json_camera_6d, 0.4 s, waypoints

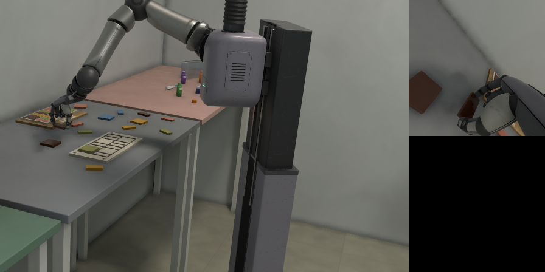R -472 -39 1828, -9 93 35, -88 -24 41, 27, tips 13 14 104, 13 69 105, 5 36 57, -8 34 51. Base. Camera 605, 9 -95 -30
{"arm": {"position": [-0.472, -0.039, 1.828], "rotation": [-0.466, 0.269, -0.843, -0.880, -0.238, 0.411], "gripper": 0.027, "thumb": [0.013, 0.014, 0.104], "index": [0.013, 0.069, 0.105], "middle": [0.005, 0.036, 0.057], "ring": [-0.008, 0.034, 0.051]}, "base": [0.000, 0.000, 0.000]}

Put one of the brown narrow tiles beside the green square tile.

{"arm": {"position": [-0.384, -0.016, 1.773], "rotation": [-0.396, 0.363, -0.843, -0.914, -0.247, 0.323], "gripper": 0.012, "thumb": [0.014, 0.027, 0.102], "index": [0.014, 0.056, 0.104], "middle": [0.005, 0.036, 0.055], "ring": [-0.008, 0.034, 0.049]}, "base": [-0.001, 0.000, 0.000]}
